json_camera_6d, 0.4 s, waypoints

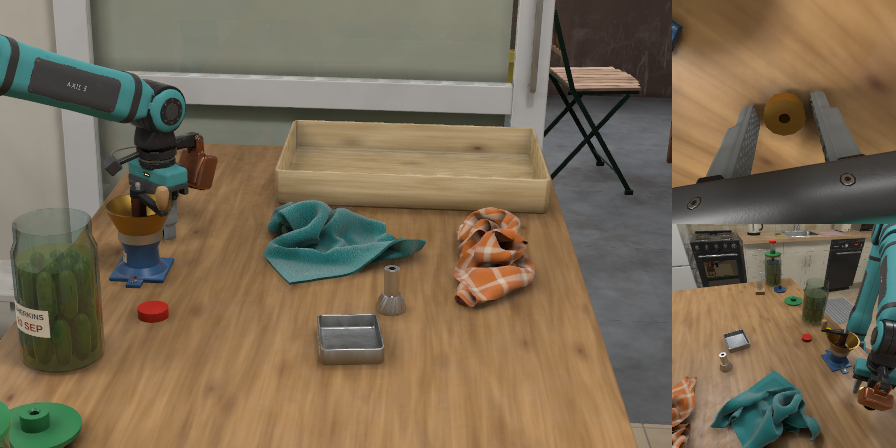R -313 7 1994, -1 93 37, -72 -27 64, 44. Camera 767, 1 -93 -37
{"arm": {"position": [-0.313, 0.007, 1.994], "rotation": [-0.692, 0.260, -0.674, -0.722, -0.268, 0.638], "gripper": 0.044}}

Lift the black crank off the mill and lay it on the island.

{"arm": {"position": [-0.312, -0.021, 1.982], "rotation": [-0.753, 0.233, -0.616, -0.658, -0.290, 0.695], "gripper": 0.044}}
